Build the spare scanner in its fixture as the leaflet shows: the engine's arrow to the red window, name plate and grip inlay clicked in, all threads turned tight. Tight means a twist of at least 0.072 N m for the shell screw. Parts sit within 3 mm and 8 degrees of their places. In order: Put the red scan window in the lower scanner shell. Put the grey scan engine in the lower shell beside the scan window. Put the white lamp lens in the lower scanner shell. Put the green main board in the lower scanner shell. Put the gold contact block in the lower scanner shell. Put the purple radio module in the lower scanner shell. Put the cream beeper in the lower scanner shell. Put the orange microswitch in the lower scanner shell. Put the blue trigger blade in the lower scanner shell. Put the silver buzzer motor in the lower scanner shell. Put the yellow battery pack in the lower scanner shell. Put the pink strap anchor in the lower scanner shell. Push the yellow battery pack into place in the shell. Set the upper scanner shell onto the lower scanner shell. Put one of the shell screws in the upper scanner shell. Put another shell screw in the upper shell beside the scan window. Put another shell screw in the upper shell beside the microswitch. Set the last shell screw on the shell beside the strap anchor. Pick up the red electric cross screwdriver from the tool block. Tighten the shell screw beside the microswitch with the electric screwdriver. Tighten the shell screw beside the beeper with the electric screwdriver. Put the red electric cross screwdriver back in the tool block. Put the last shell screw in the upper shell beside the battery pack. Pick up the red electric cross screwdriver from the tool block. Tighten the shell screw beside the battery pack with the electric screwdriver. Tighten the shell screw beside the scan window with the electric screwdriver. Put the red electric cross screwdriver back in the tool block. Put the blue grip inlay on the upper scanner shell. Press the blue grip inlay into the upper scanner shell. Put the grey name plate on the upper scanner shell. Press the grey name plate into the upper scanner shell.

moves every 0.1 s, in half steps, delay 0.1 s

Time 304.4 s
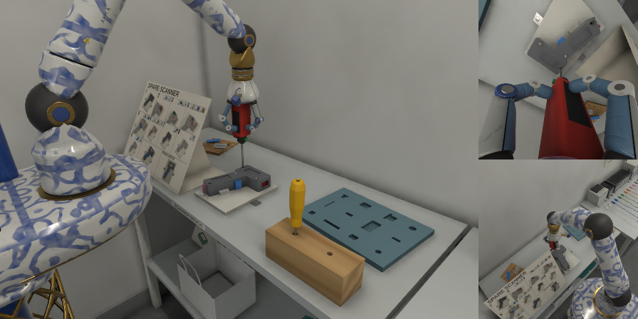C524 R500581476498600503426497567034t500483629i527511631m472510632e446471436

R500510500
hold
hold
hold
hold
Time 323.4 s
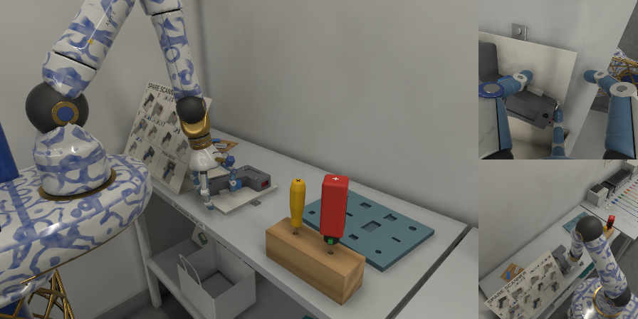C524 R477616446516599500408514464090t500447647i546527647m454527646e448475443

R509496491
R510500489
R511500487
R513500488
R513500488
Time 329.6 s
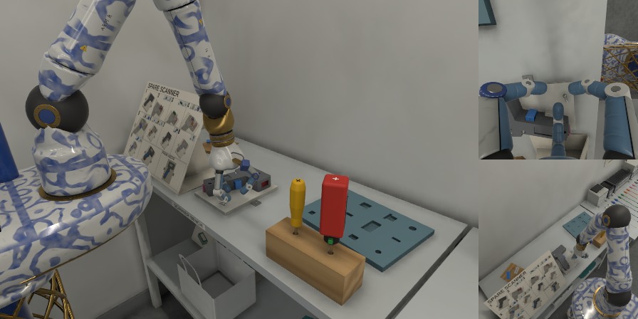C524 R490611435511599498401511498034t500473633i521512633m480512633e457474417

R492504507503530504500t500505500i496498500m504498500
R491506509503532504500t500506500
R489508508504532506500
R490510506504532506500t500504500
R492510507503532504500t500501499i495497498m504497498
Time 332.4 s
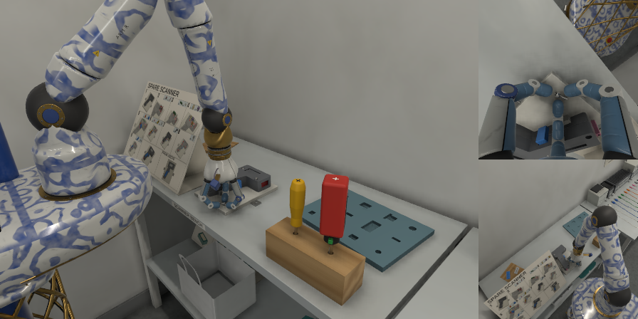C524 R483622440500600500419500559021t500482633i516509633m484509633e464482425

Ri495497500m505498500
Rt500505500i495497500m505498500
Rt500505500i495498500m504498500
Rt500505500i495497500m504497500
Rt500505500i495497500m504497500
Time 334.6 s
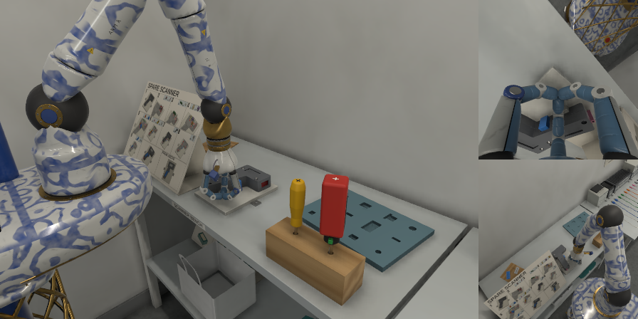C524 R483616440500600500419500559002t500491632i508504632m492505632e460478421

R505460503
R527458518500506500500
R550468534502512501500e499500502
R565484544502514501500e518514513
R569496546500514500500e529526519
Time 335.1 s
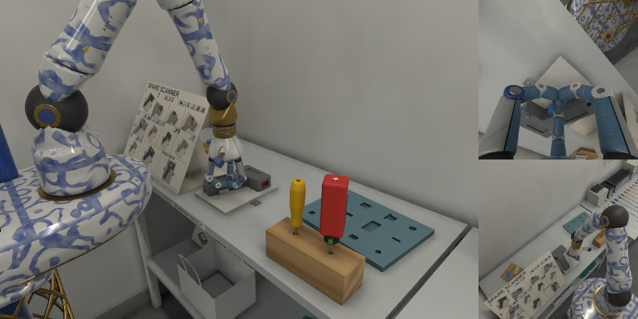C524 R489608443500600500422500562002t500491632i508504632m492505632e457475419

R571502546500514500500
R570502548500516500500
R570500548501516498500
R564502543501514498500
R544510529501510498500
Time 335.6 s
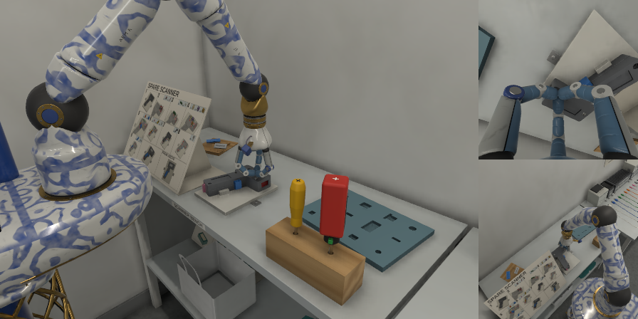C524 R508608456500600500431500573002t500491632i508504632m492505632e466484425

R524516514
R508510506
hold
hold
hold
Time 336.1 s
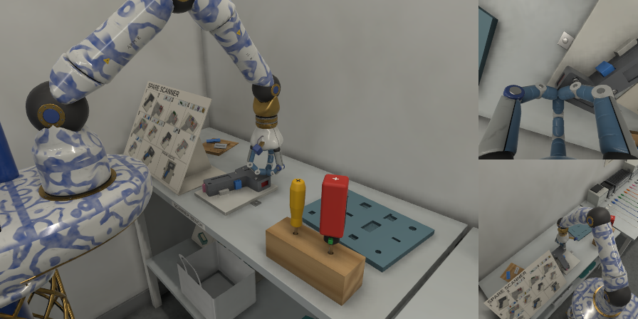C524 R515610461500600500435500576002t500491632i508504632m492505632e470488428

hold
R499508497i498498500m503497497
R497514496
R498514499
R498510499
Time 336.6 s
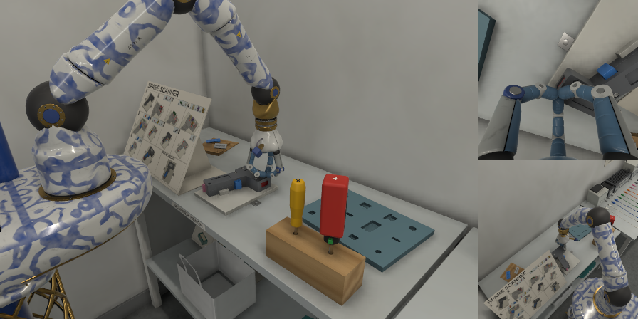C524 R514613460500600500435500576003t500491632i508504633m492505632e470489428

hold
hold
R500500500i496499497m504498498
hold
Rt500503499
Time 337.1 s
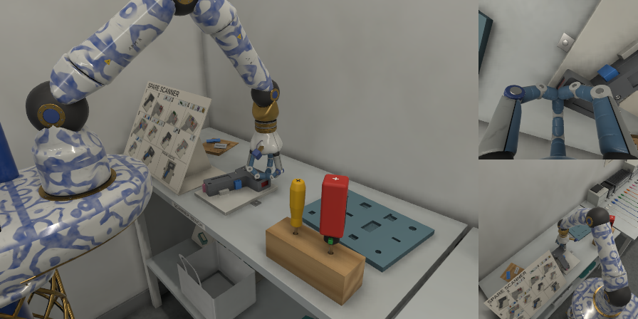C524 R514613460500600500435500576001t500492632i507504632m492504632e471490428

Rt500500499i499500498m501500499
Rt500494500i504503499m496503500
Rt500490501i508505501m492505501
Rt500491501i508505501
hold
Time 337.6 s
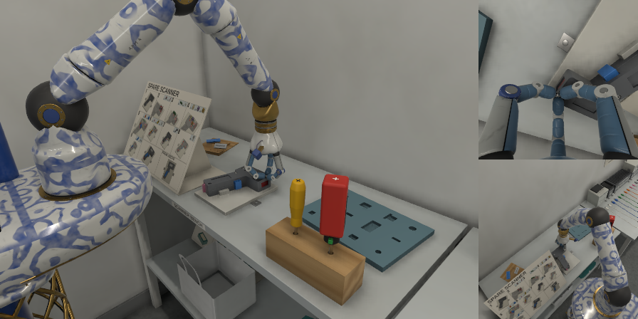C524 R514613460500600500435500576013t500485632i512507632m488507632e471490428

hold
hold
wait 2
R500498500
R500492500
R500484500
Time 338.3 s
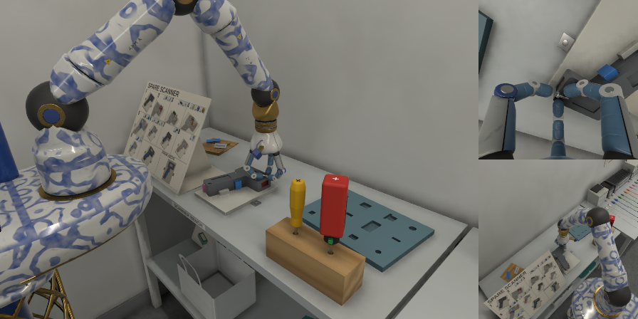C524 R514613460500600500435500576020t500482632i516509632m485509633e471490428

R500480500
R500478500
R500484500
hold
hold
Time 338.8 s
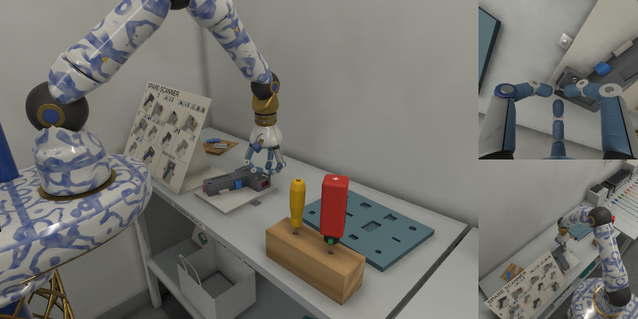C524 R514608460501600500435500576020t500482632i516509632m485509633e469487427

hold
hold
R500500500501504503500
R500498500500510504500
R503496499498516508500
R503494499497524510500
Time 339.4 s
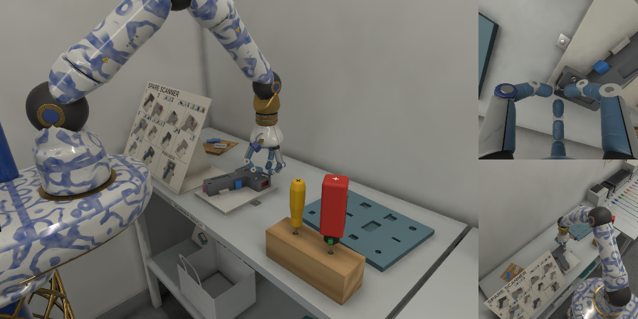C524 R514608460498600500439499579020t500482632i516509632m485509633e469487427

R504492497497532514500
R504490496498538517500
R507492495499542520500
R504492496498544521500
R504492496496544521500
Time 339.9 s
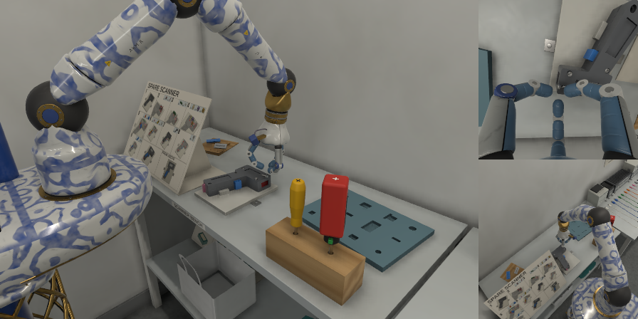C524 R515606459481598502474493596020t500482632i516509632m485509633e473492427

R505492494496544521500
R508494493498544521500
R508496493498542521500
R508496493498542521500
R508498493498542521500
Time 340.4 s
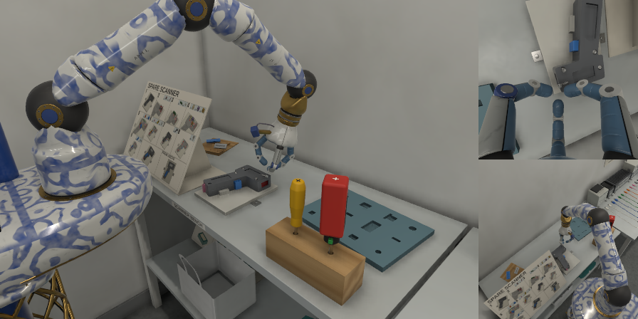C524 R516604458466594509512495599020t500482632i516509632m485509633e477497425

R507500490497542523500
R507500490499542524500
R506502492499540524500
R506504492501540525500
R505504494500538527500
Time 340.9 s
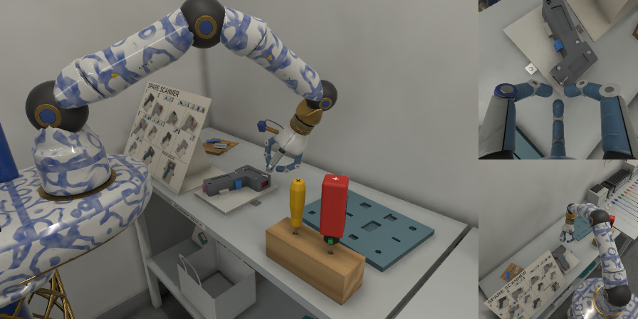C524 R518604456453585524550503587020t500482632i516509632m485509633e482505421

R505506494500538527500
R504508497502538528500
R502510496504538529500
R500512500505536531500
R497512501505534531500
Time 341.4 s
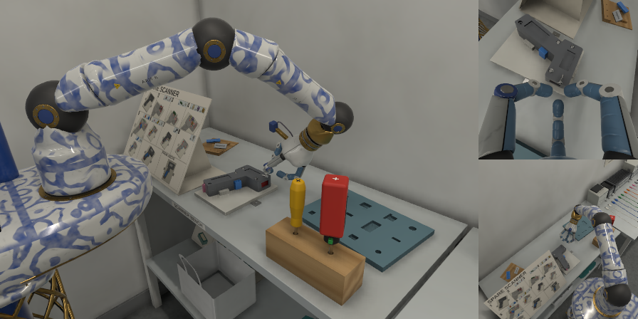C524 R518606456444569545576522561020t500482632i516509632m485509633e487518414

R497514501506534532500
R497514501506534532500
R496512503504528527500
R496510504504522520500
R496508503502516514500
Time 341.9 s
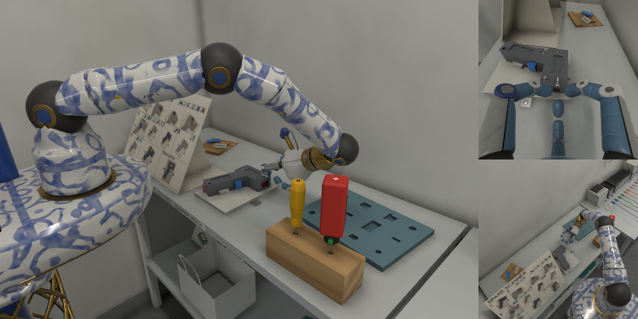C524 R517609457443553562582539541020t500482632i516509632m485509633e489526409

R500504500502510510500
hold
R499500502
hold
hold
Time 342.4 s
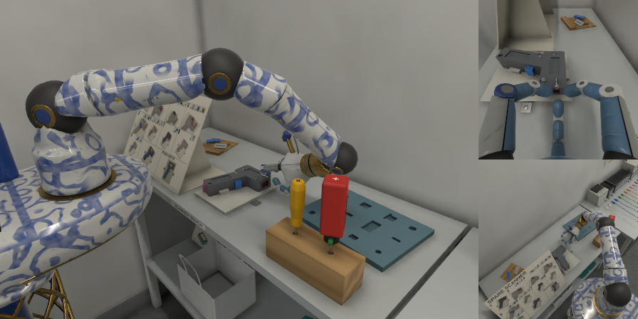C524 R517610458444549566582544537020t500482632i516509632m485509633e490528407

hold
R488510510t500501500i499500500m501499500
R479520519500502500500t500504498i496497497m505497497
R481518520t500503500i498499500m502499500
R487510513t500503499i497498498m503498498
R493504505t500505497i493496496m507496495
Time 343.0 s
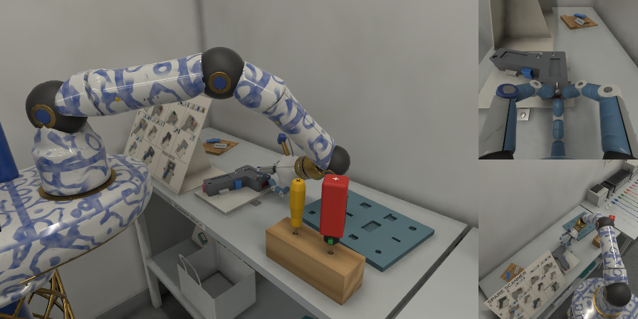C524 R514613461444549567582544536014t500485632i513508631m487507632e490527408

Rt500499500i499500500m501500500
R500500500t500498501i502501502m498501502
Rt500497503
hold
Rm498501501
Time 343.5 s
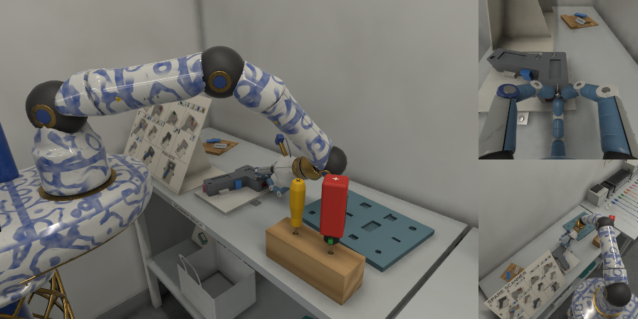C524 R513614461445549567582544536013t500485632i513507632m488507631e490527408

Ri500500501
hold
Rt500503500i498499501m502499501
Rt500505500i496498500m504498500
Rt500505500i495497500
Rt500505500i495497500m505497500
Rt500505500i495497500m501500500
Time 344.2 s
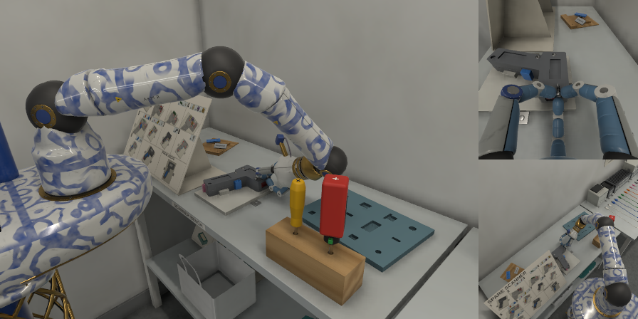C524 R513614461445550567583544536009t500488633i511506633m489506633e490527408

Rt500505499i495497499m499500500
Rt500505499i494497499
Rt500502498i496498497m503498498
Rt500503497i494497495m507496496
Rt500504497
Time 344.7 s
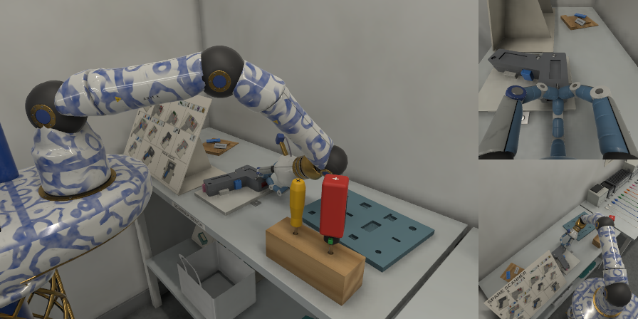C524 R513613461445549567583544536002t500492632i507504633m490505632e489527408

Rt500504498m505497498
R497502501m504498499
R499496502i496497498
R499492502i497498498m503499499
R499492502i496498498m503498498
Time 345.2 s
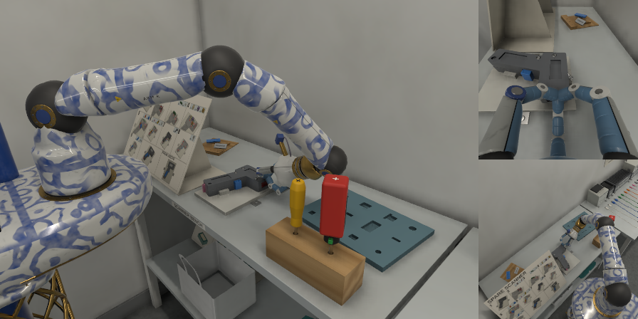C524 R513613461445549567582544536000t500493631i505503631m493503631e489527408

R500494500i496498498m503498498
Rm503498498
Rm504498498
Rt500503498
Rt500502499i497498499m502499499
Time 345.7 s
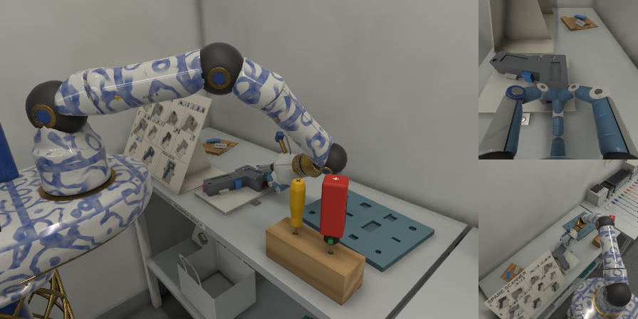C524 R513612461445549567582544536000t500493632i505503632m493504631e489526408

Ri498498499
Rt500502499i498499499m501499499
Ri498499498m502499499
Rt500501498
R500496500496500498500t500495500i504502500m497502500
R502492501491502496500t500483502i515508502m486508502
R504486502485506490500t500478502i521513502m480512502
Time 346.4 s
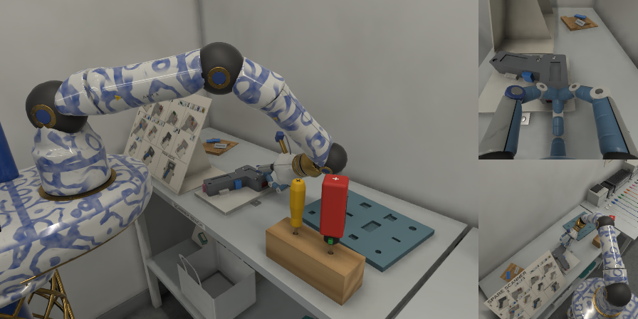C524 R513612461445550566583544535001t500491632i507504632m493504632e489525408

R507478504476508486500t500480501i519511501m482511501
R510472507467510481500
R511472510460514478500m495503500
R511476514456514476500
R511484519456514476500
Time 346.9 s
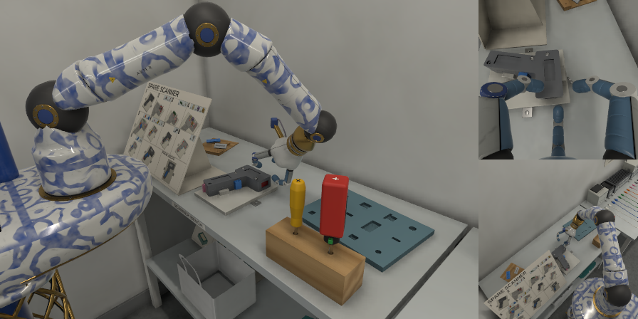C524 R516606463462576553592536514050t500467634i528517634m472516633e480502419

R513492524456514476500
R512500530456514476500
R512506535454514475500
R513510536456514476500
R513512533462512479500
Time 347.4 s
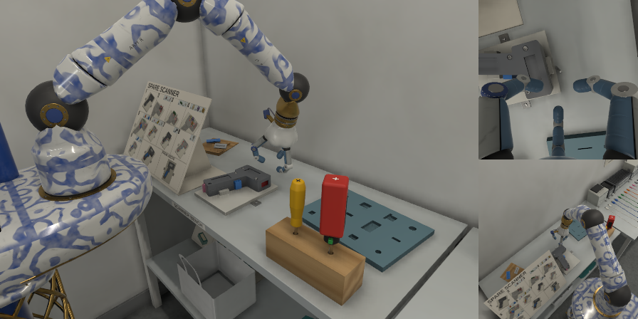C524 R520606468485596524598518493050t500467634i529517634m472517634e471493436

R509512527470510483500
R506510519479506488500
R502506510487504491500
R502502505
hold
